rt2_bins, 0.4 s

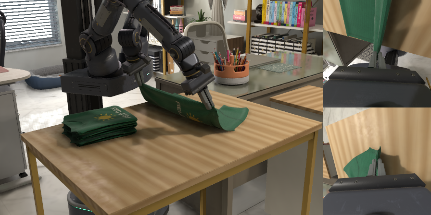R 615 -372 104, 40 16 -90, -47 -81 -35, 4. L 244 -158 105, 1 38 -92, -47 -82 -34, 4. Base. Camera 958 -1603 531, -37 87 -32, 92 38 -3

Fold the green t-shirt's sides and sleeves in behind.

0 116 107 107 130 132 130 255 116 107 107 131 134 130 255 128 128 128
